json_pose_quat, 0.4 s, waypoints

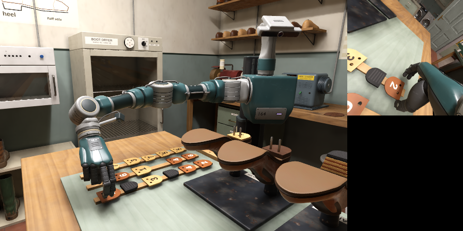R 547 -603 872, 2 -1 -100, 81 59 1, 64, tips 15 7 124, 23 86 126, 6 86 125, -10 40 66, -21 39 59. Base. Camera 1098 -396 1208, -97 -3 -23, -3 100 1
{"arm": {"position": [0.547, -0.603, 0.872], "rotation": [0.012, 0.452, 0.892, -0.001], "gripper": 0.064, "thumb": [0.015, 0.007, 0.124], "index": [0.023, 0.086, 0.126], "middle": [0.006, 0.086, 0.125], "ring": [-0.010, 0.040, 0.066], "little": [-0.021, 0.039, 0.059]}, "base": [0.000, 0.000, 0.000]}

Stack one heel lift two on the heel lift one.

{"arm": {"position": [0.547, -0.602, 0.847], "rotation": [0.005, 0.452, 0.892, 0.005], "index": [0.023, 0.086, 0.125], "ring": [-0.010, 0.041, 0.065]}}
